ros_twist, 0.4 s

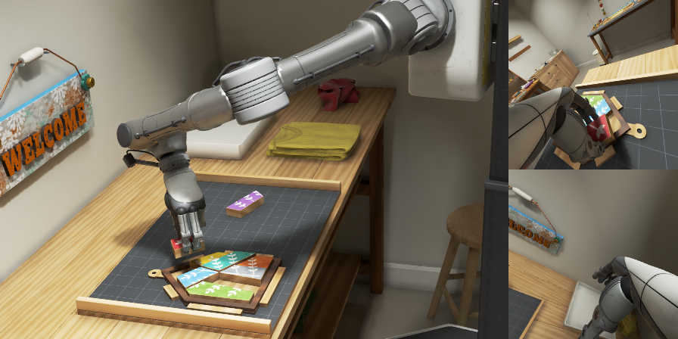R 587 62 500, 0 0 -100, 100 0 0, 104, tips 9 -10 133, 25 112 135, 7 113 135, -11 113 131. L 452 564 86, 0 0 -100, 81 -59 0, 39, tips 14 -23 134, 26 -78 136, 7 -78 135, -11 -46 60. Camera -434 1804 890, 46 -80 -40, -88 -47 -6

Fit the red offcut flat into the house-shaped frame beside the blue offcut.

right_twist: {linear: {x: 0.000, y: 0.000, z: 0.000}, angular: {x: 0.00, y: 0.00, z: 0.00}}
right_gripper: {position: 0.104}
right_thumb: {thumb_x: 0.000, thumb_y: 0.000, thumb_z: 0.000}
right_index: {index_x: 0.000, index_y: 0.000, index_z: 0.000}
right_middle: {middle_x: 0.000, middle_y: 0.000, middle_z: 0.000}
right_ring: {ring_x: 0.000, ring_y: 0.000, ring_z: 0.000}
left_twist: {linear: {x: -0.014, y: 0.061, z: -0.035}, angular: {x: 0.00, y: 0.01, z: 0.38}}
left_gripper: {position: 0.024}
left_thumb: {thumb_x: 0.000, thumb_y: 0.000, thumb_z: 0.000}
left_index: {index_x: 0.000, index_y: 0.000, index_z: 0.000}
left_middle: {middle_x: 0.000, middle_y: 0.000, middle_z: 0.000}
left_ring: {ring_x: 0.000, ring_y: 0.000, ring_z: 0.000}
